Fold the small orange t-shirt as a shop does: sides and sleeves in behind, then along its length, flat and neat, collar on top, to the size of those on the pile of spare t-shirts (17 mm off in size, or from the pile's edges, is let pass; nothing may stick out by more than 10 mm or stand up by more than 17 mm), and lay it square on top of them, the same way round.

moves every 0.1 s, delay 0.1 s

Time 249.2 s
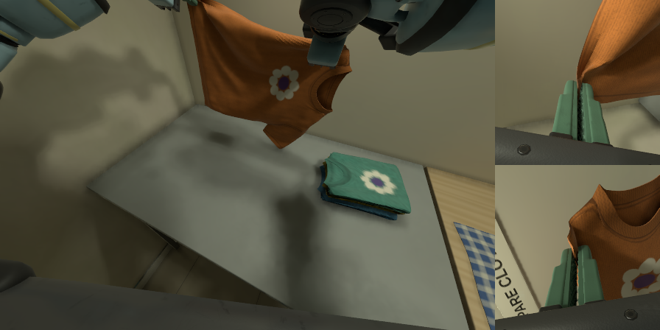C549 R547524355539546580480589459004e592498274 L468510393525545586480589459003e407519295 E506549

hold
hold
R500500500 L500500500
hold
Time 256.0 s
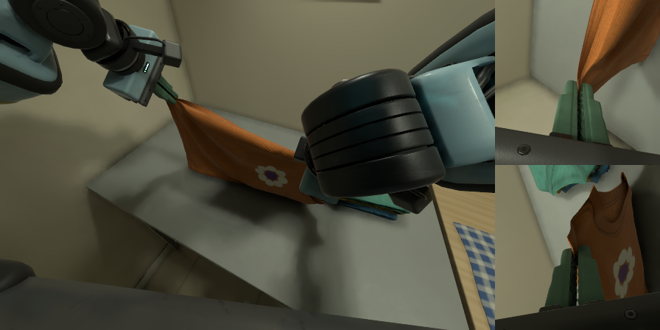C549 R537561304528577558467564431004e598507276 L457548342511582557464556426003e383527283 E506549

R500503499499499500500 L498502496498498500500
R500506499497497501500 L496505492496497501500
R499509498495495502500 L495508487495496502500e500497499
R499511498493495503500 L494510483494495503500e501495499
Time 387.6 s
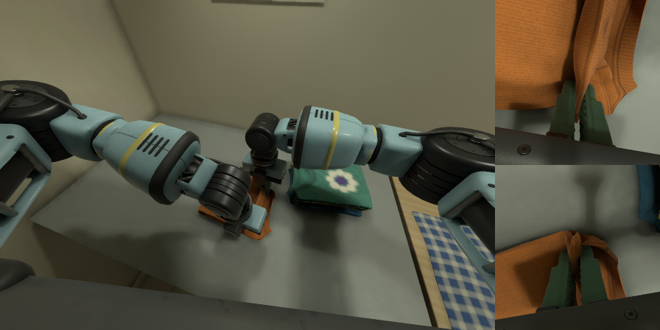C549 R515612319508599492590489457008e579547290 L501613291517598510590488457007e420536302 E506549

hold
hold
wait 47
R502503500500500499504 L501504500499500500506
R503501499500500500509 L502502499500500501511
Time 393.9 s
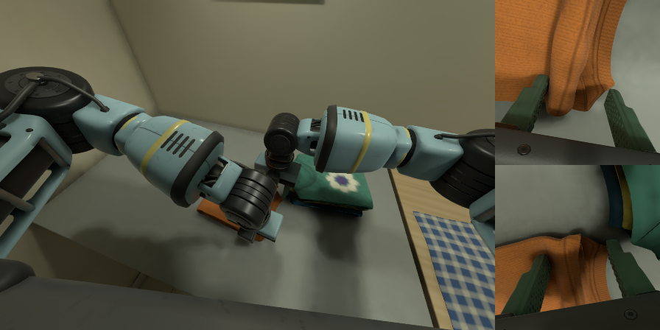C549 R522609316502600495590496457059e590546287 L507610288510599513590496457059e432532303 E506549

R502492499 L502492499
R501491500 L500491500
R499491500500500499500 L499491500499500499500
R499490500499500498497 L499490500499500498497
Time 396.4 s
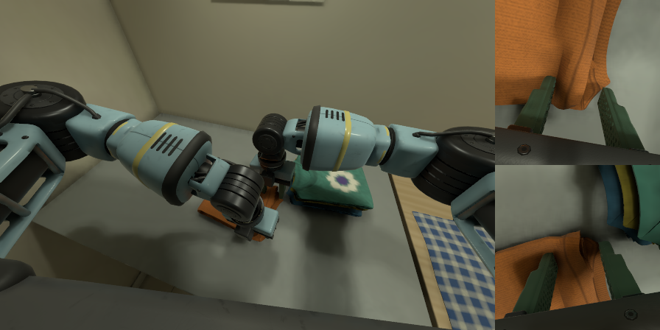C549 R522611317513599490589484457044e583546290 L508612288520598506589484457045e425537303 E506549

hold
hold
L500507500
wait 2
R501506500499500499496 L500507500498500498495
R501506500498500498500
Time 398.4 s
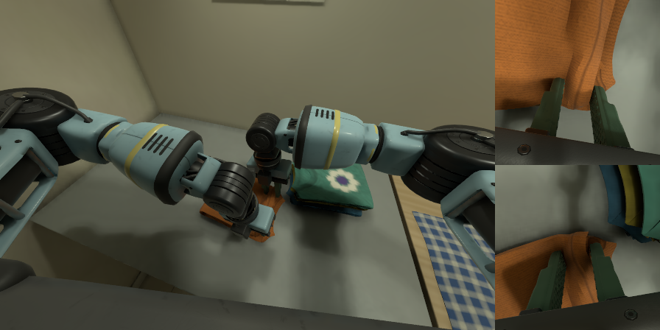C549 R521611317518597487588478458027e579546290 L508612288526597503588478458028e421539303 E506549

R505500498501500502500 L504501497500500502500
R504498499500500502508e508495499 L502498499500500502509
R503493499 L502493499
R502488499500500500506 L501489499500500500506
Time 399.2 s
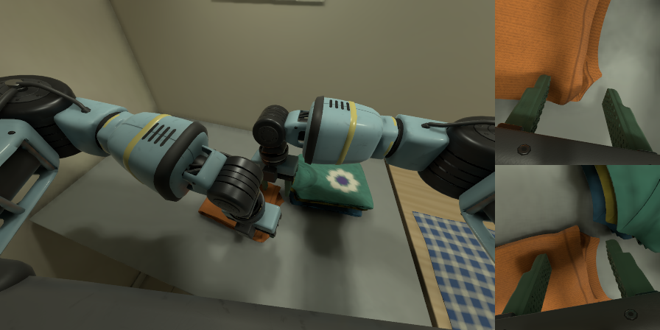C549 R523606316516598488589481458057e583542289 L509607287524597504588480458055e424534303 E506549

R497500502 L497500501
R497500502 L498500501
L498500501
hold
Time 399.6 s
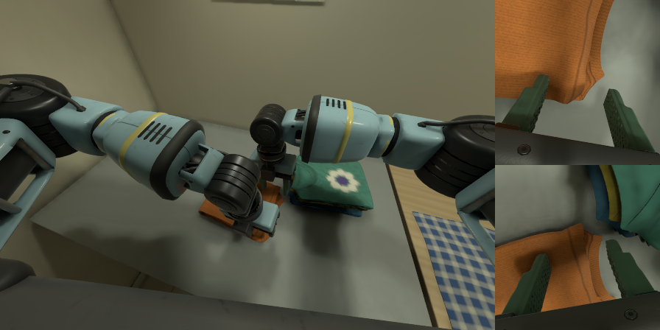C549 R522605316517598488589480458057e582542290 L508606287524597504588480458058e423534303 E506549

hold
hold
R499502500 L500503501499500500500
R497504500499500500497 L499505501498500499497
R496506501499500499500 L498506501
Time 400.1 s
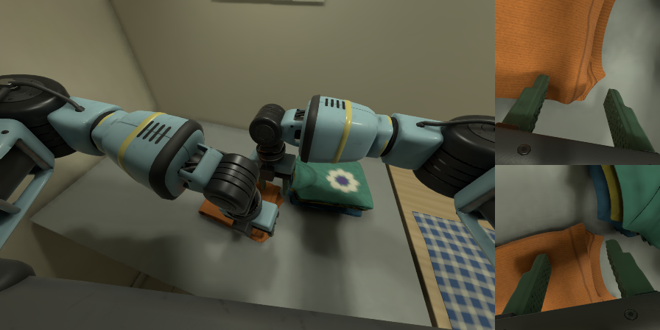C549 R522605316516598488589480458057e581542290 L508606287524597504588480458058e422535302 E506549

R497507501 L498507502499501500500
R499508501 L499508501499501500500
R500508500 L500508501
R499508500 L500508501
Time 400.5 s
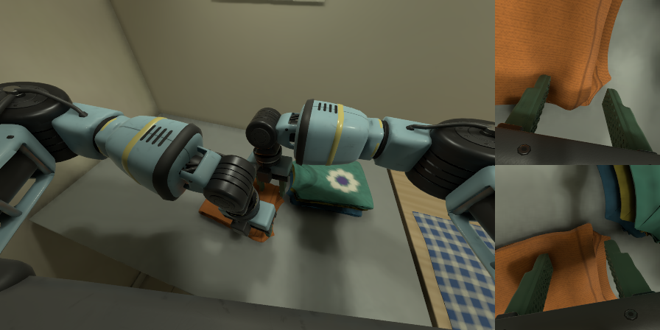C549 R521608317517598487588479458054e579544290 L507609288525597501588478458055e421537302 E506549

R499508500 L500507500
R500507500 L500507500
R501508500 L500508500
R501508500499500499500 L500508500
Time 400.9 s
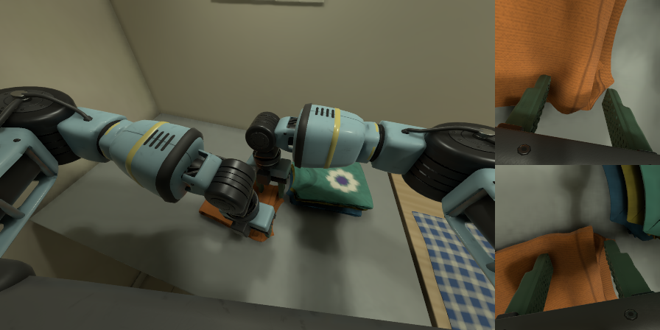C549 R520610317517598487588479458054e579545291 L507611288525597502588478458055e421538303 E506549

hold
hold
R501504500 L500504500
R501500500500500500500 L500500500499500500500
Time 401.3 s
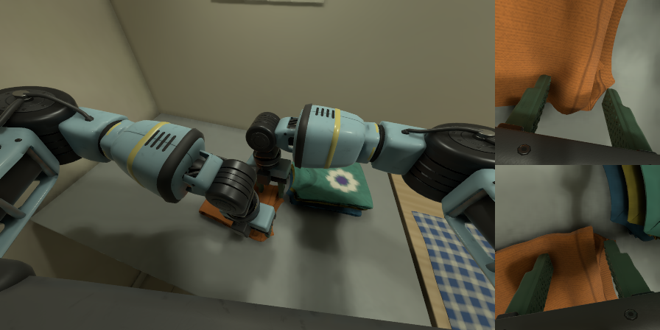C549 R520610317517598488588480458054e579546291 L507611289524597502588480457054e421538303 E506549

R501495499501500502500 L500496500500500502500
R501491499501500503500 L501492499502500503497
R502492499502500505500 L502492499503500505500
R501495499504500508493 L502495499503500508495
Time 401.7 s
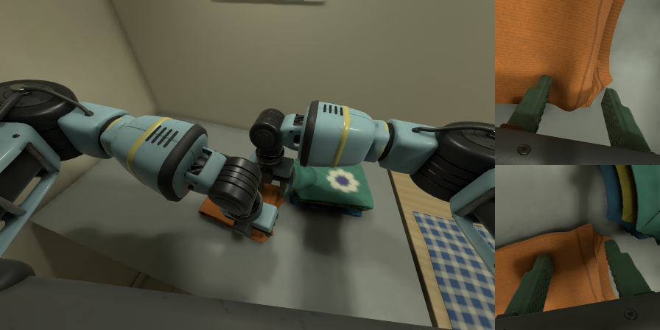C549 R520608316513599489589484458054e582545290 L507609288520598504589484457052e423536303 E506549

R502498498505500510500 L503498500504499510500e529486501
R503499497505500512494 L504499499505500512496
R503499496505500512500 L505499499505500512500
R502501496505500511500 L504501499504500511500
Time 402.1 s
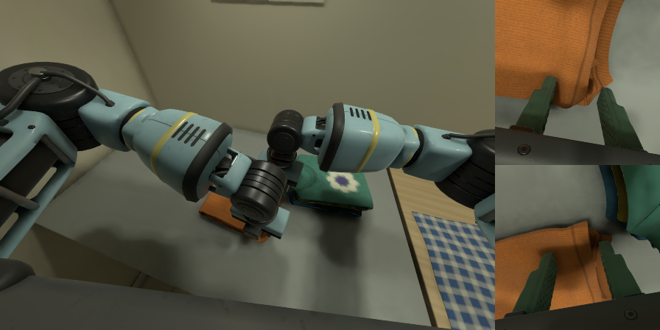C549 R522607315497600497590501457044e591546287 L509608288504599510590501457044e434531304 E506549

R501505498504500508500 L502505500503500509500
R501509499503500505500 L501509500502500506500
R501512500501500503500 L501512500501500503500
R500512500 L500512500501500501500
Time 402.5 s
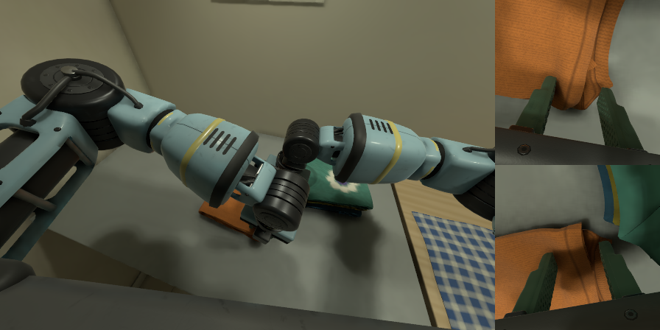C549 R522610314486599502590513458044e599549283 L510611288492599514589513457044e445530303 E506549

R500511500 L500510500
R500507500 L500507500
R500504500
hold
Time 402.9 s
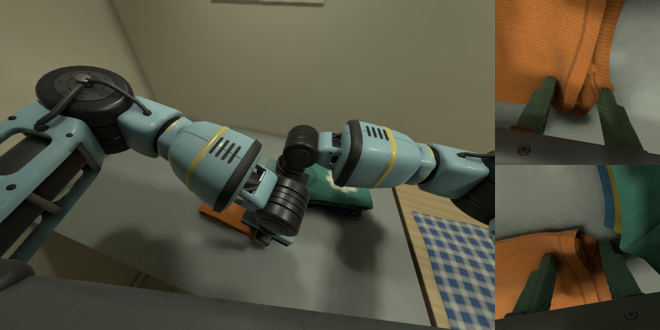C549 R522613315486599502590514458044e600552283 L510614288492598515589514457044e447532303 E506549

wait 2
R499504501500500501495 L499504500500500500496
R498504501501500502490 L498504501500500501490
L498503501500500501496
R499503501500500501497 L498504501500500501497
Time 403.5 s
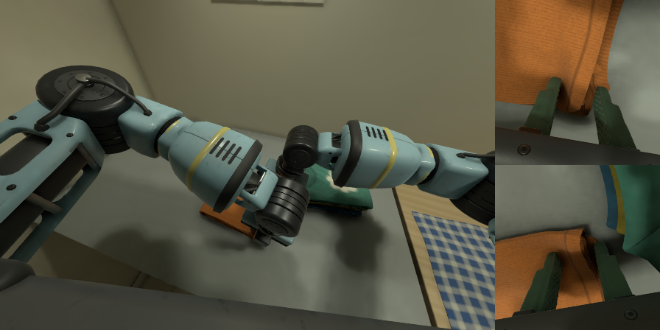C549 R522613315485599503589515458035e600552283 L510614288491598516589515457034e447532303 E506549

R498503501500500502500 L498504501500500501500
R498503501501500502497 L498503501500500501497
R498503501 L498504501500500501500
R498503501500501501497 L498504501500500501497
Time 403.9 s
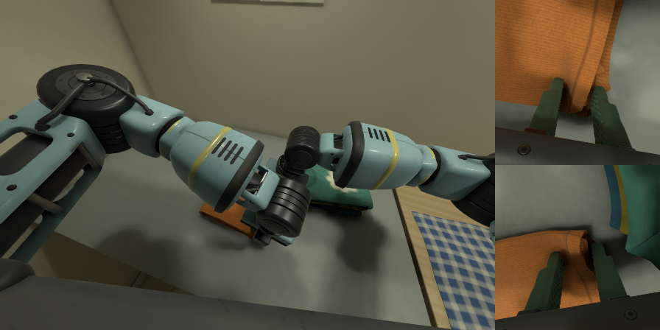C549 R521613315482598504589518458029e601552282 L509614288488598517589518457029e448532303 E506549

R498504501500501502500 L497504501501500501500
R499503501501500502497 L497504501501500502497
R499504501501500502500
R498504501500500502496 L498504501500500502496
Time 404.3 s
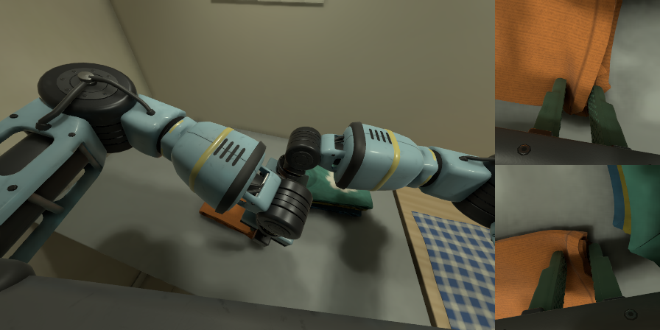C549 R520613316480598505588520458024e601553282 L508614289486597518588520458024e448531303 E506549

R498504501500500502500 L497504502
R498504501501500502496 L497504501500500502496
R498504501 L497504501501500502500
R498504501500500501500
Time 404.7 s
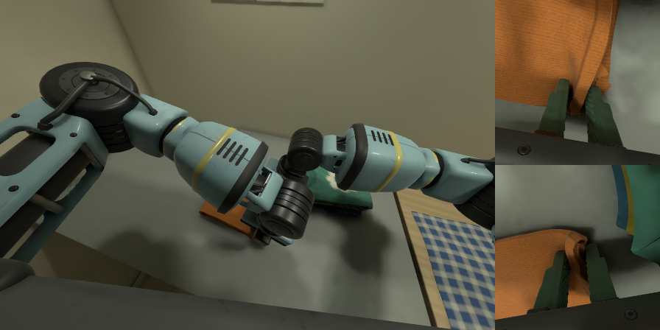C549 R520613316477597507588523458018e602554281 L508614289484597519588523458019e449531303 E506549

R498504501500500501500 L497504501500500501500
hold
hold
hold
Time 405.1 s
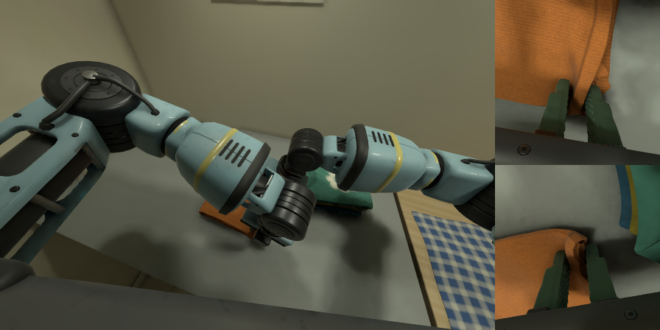C549 R519613316476597507588525458018e602554281 L507614289482596520587525458019e450531303 E506549

R500504500500500500497 L499505501500500500496
R501504500500500500494 L500505501500500500504
R501505500 L500505500
R502505500499500500496 L500505500499500500504
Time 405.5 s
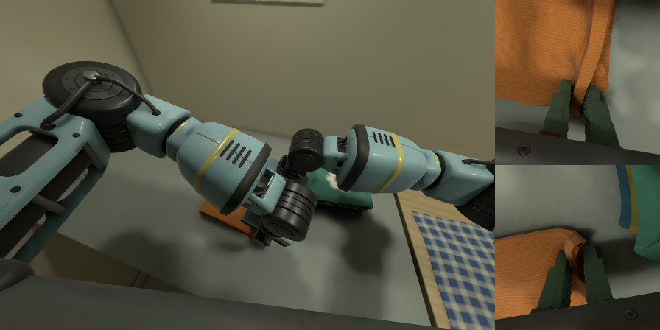C549 R519613316476597508587525459014e603554281 L507614289482596520587525458015e451531303 E506549

R502505499 L501506500
R502505499499500500495 L502506499499500499504
R503505499
L502506499500500499490
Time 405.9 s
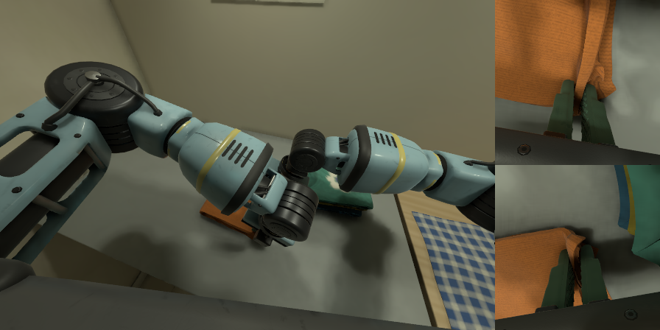C549 R520613316475597507587526459009e603554281 L508614289481596520587526458009e451531303 E506549

hold
L502507499499500499500
R502505499
hold
hold
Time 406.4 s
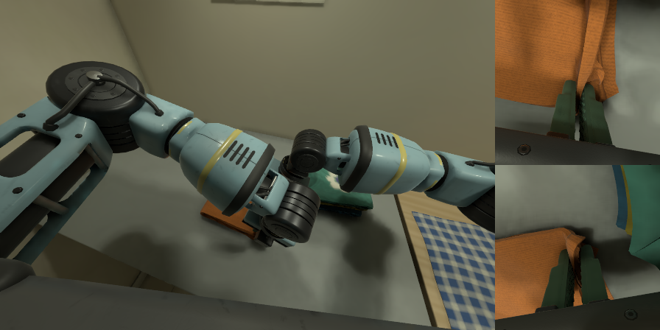C549 R520613316475596507587526459009e604554280 L508613289481596521587526459006e452531303 E506549

hold
hold
hold
hold
hold
hold
hold
hold
hold
hold
hold
hold
hold
hold
hold
R502505500
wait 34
R502502500 L500503500
R501498500 L500500500
R500495500499500498500 L500497500
R499491500 L499493500499500498500
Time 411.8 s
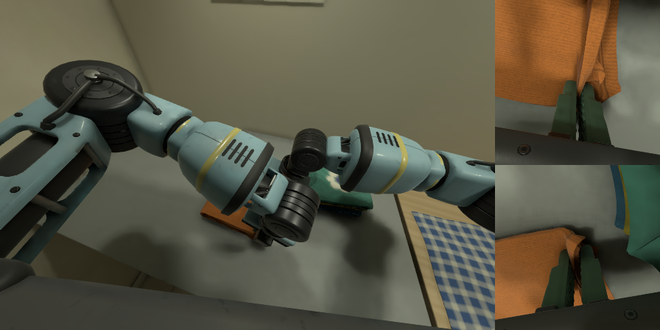C549 R520612316475597507587526458009e604554280 L508613289482596520587526458005e451530303 E506549

R499489501499500498500 L498491500498500498500
R499490501499500498500 L498490500498500498500
R499491501499500498500 L499491500499500497500
R499493500499500497500 L500493501499500497500
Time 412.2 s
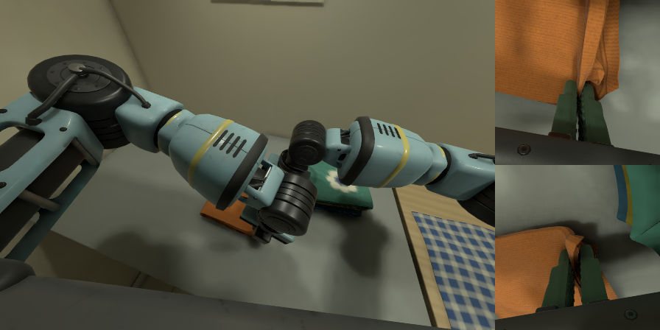C549 R520608316478597506588522458008e602551281 L507609289484597518588522458004e448529303 E506549

R499496500 L500496500
hold
L500500500
R500500500
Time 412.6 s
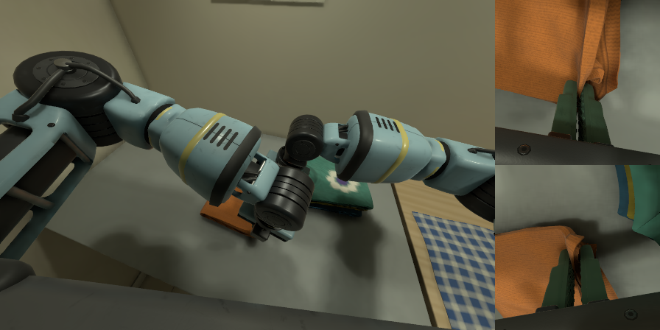C549 R519606316480598505589520458008e600550282 L507607289487598517589520458004e446528303 E506549

hold
R500503500 L500504500
R500507500500500501500 L500508500500500501500
R501510500 L500511500e507502499
R501511500501500501500 L500511500501500501500e505503500
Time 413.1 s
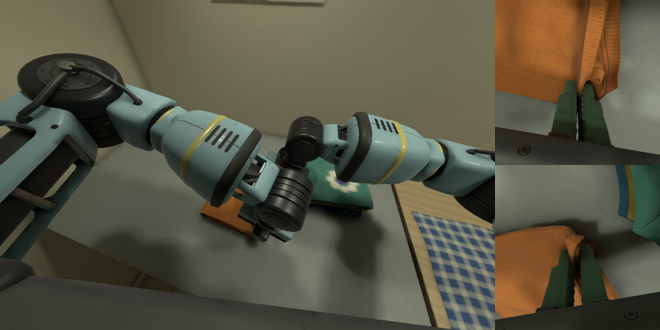C549 R519607316480598505588520458008e601551282 L507609289486597517588520458004e446529303 E506549

R500510500e502503499 L500510500e505505500
R500509499 L500508499500500501508
R500504501 L501504500
R500505500 L501504500499500500519
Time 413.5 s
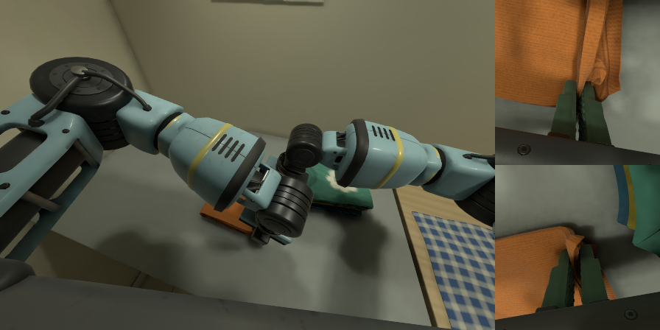C549 R520611316479598506588521458008e601552282 L507612289485597518588522458005e448530303 E506549

L503500500497500499500
L505497499494499498514
L507495499493499499500
L507494499494499500510
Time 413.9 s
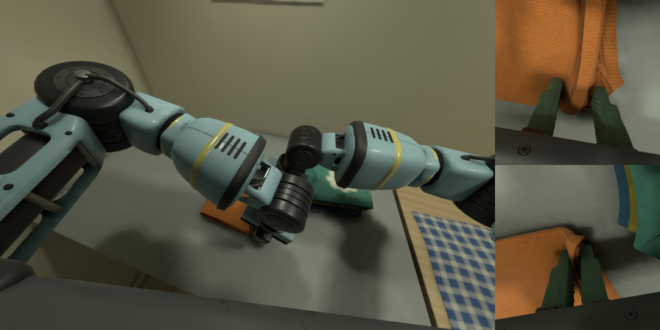C549 R520612316479598506588522458008e601552282 L509612288486598514589519457034e448531303 E506549

L505493499496499499500
L504493499498500498504
L502495499
L502496498
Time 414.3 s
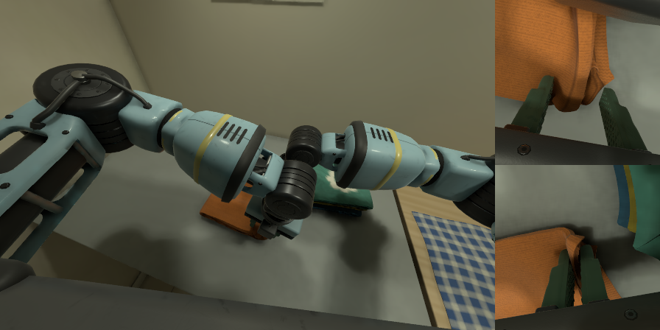C549 R520612316479598506588522458008e601552282 L511609288487599507589515457048e447531303 E506549

hold
hold
hold
L498502503500500501493
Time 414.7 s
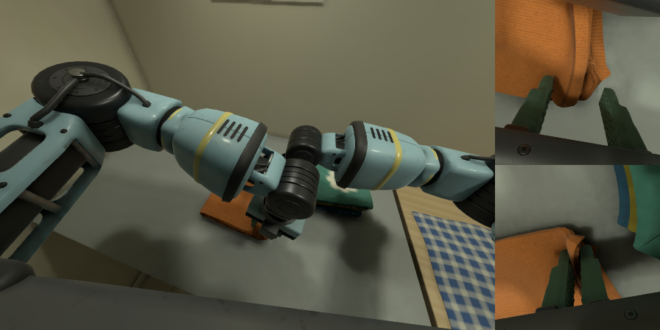C549 R520612316479598506588522458008e601552282 L512608288488599507589514457048e447531303 E506549

L496504504499500502492
L496506503
L497508502
L499509501
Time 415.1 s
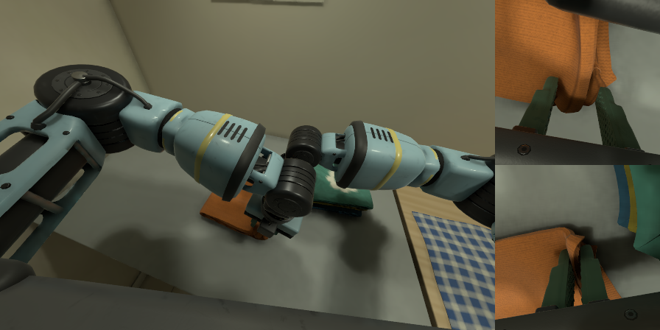C549 R520612316479598506588522458008e601552282 L510610289486599506589515457040e447532303 E506549

L500510501
L500509501
L500507500
L500505500
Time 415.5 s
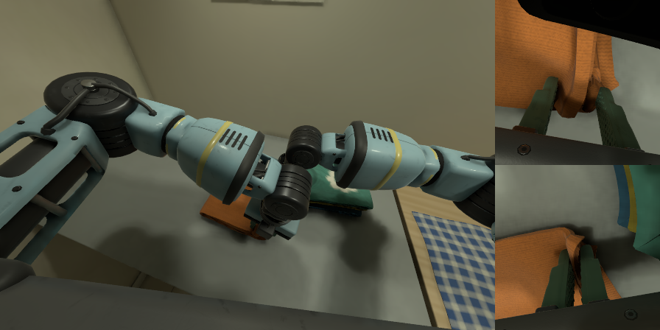C549 R520612316479598506588522458008e601552282 L510614289486599506589516457040e447534303 E506549

L500504500
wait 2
L499504500501500501496
L499504501501500502491
L498504501
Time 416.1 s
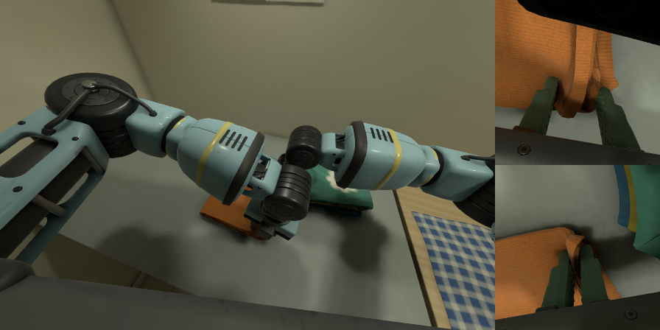C549 R520612316479598506588522458008e601552282 L510614289486599507589516457037e447534303 E506549

L498503501500499502497
L497504501501499503500
L497504501501500503497
hold
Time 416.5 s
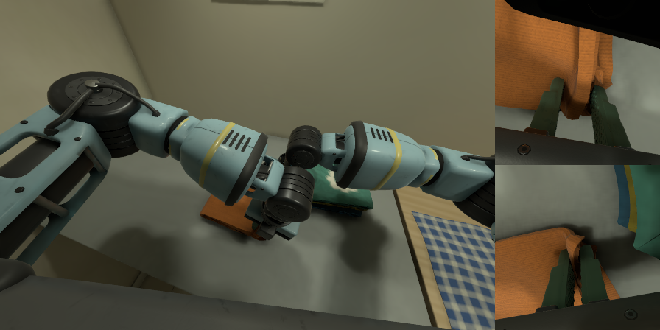C549 R520612316479598506588522458008e601552282 L510614289483598508589519458029e449534303 E506549

L497504501501500503497
L496504502
L497504501501500503496e505498499
L496504501501500504500e508496498
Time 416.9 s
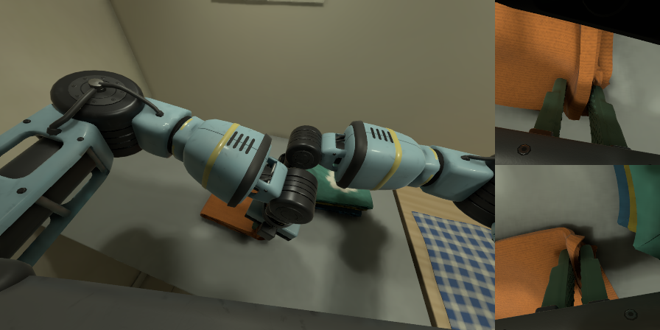C549 R520612316479598506588522458008e601552282 L509614290481598510588522458024e450534303 E506549

L497504501502500504496e506499499
L497504502501500504500e506500499
L496504501501500503497e505500499
L496504501501500503500e505501499
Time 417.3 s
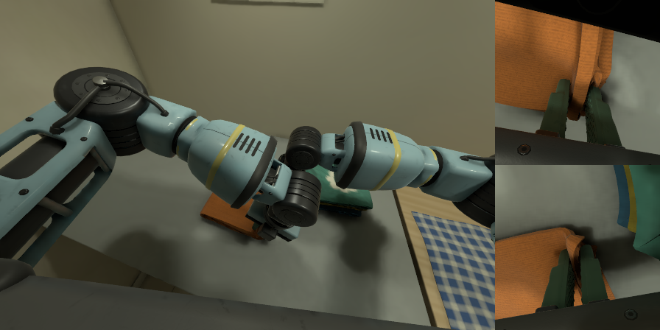C549 R520612316479598506588522458008e601553282 L509614290476596512587527458017e453532303 E506549

L496504501501500503496
L497504501501500503500
L497504501501499503497
hold
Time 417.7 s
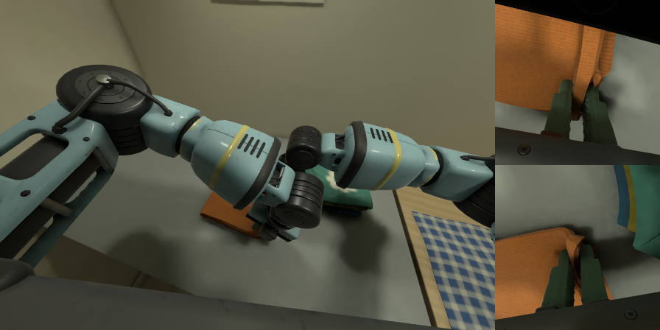C549 R520612316479598506588522458008e601553282 L508614290473595513586530459012e454532302 E506549

L497505501500500502497
hold
L498505501500500501497
hold
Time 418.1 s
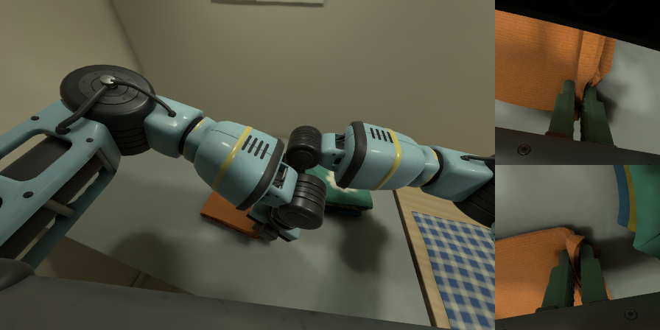C549 R520612316479598506588522458008e601553282 L508614291471595514585532459008e455532302 E506549

L498505500
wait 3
R500499500 L498502500500500499500
R500497501 L498498500500501498500
R499494501 L498494501500501496500
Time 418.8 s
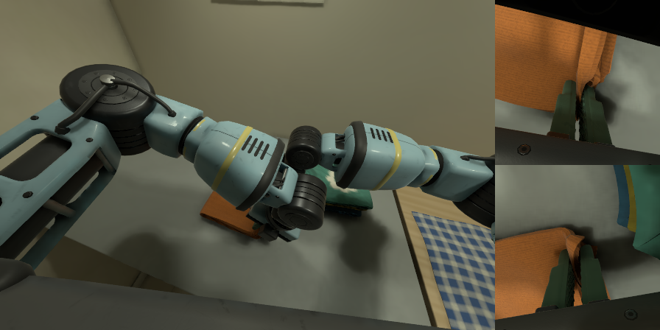C549 R520612316479598506588522458008e601552282 L507613291471595515585533460006e455531302 E506549

R498491501 L499490500499501495500
R498489501 L499487500499500496490
R499489501 L499486500499500497500
R499489501499500499500 L498487501499500497500
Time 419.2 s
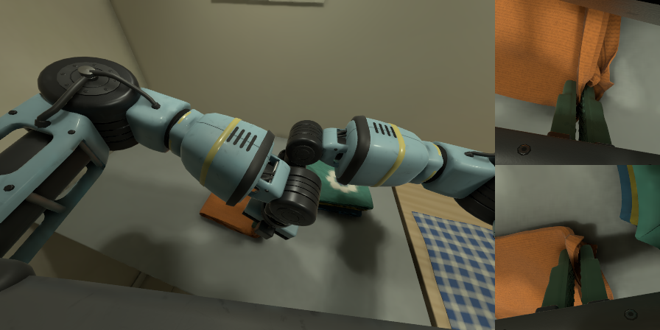C549 R519609316479598506588521458008e601551282 L507610290476596514587527458005e450529302 E506549

R497488501 L498487501499500498500
R496488501 L497487502499500498500
R497487501 L497487502499500498500
R497487502 L497487501499500498500
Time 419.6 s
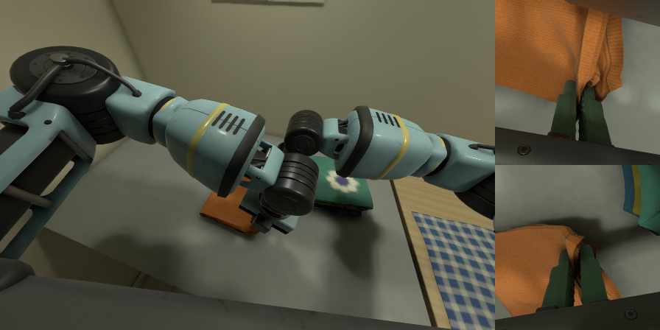C549 R518604316480598505588520458008e600548283 L506604291480597513588523458005e446526302 E506549

R497487502 L496488501499500498500
R497489501 L496491502
R497492501 L497493502
R499496501 L499496500
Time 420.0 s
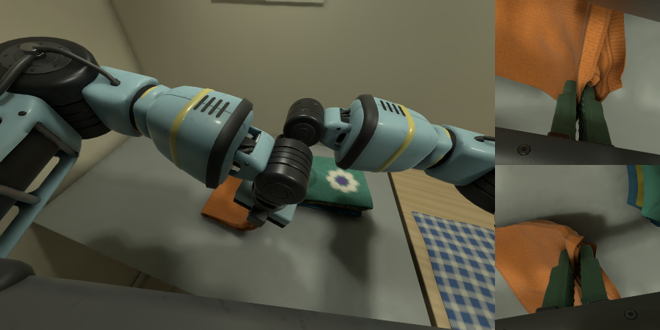C549 R517598317480598505588520458008e598546284 L504599292483598512588520458005e441524302 E506549

hold
hold
R500500500
hold
L500500500500500500510
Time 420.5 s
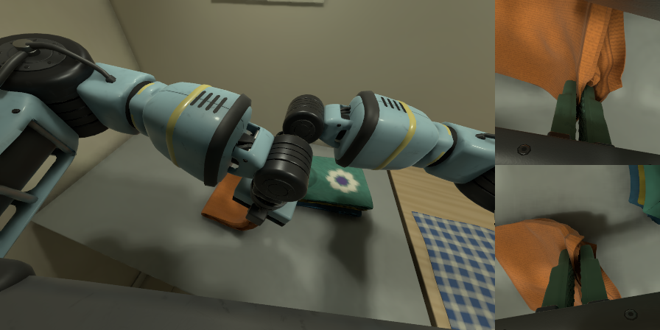C549 R516596317480598505588520458008e598545284 L504597292483598512588520458005e441523302 E506549

L500500500499500500508
L500500500499500500509
L501497500e500495499
L501493500501500500507
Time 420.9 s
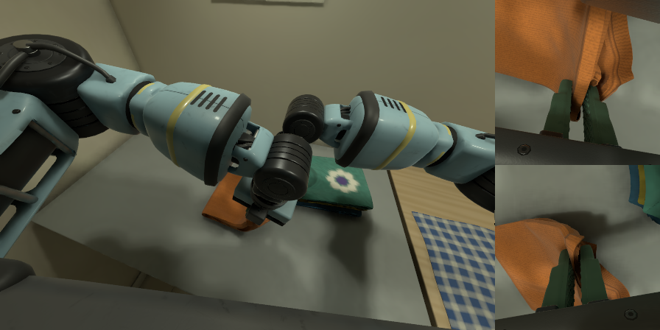C549 R516596317480598505588520458008e598545284 L504597292483598511588520458019e441524302 E506549

L501490499
L502490498500500501500
L503491498501500502500
L503491499501500503507
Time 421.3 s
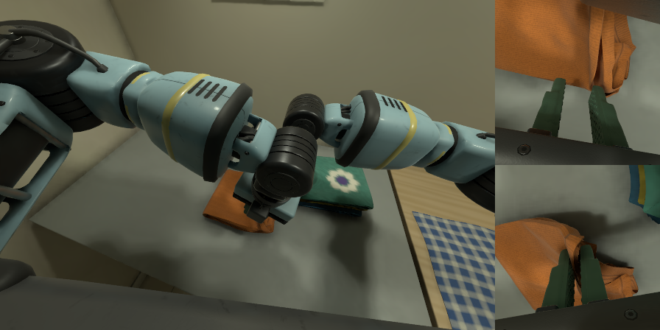C549 R516596317480598505588520458008e598545284 L505593291483598511588521458026e442520301 E506549

L503490499501500503500
L503491499501500502522
L504492498502500503500
L505493497502500503523
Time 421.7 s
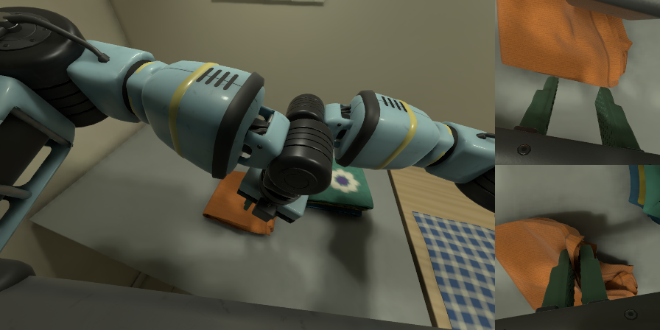C549 R516596317480598505588520458008e598545284 L506590291479597513588524458040e445518300 E506549

L505494497501500503500
L504496498501500502500
hold
hold
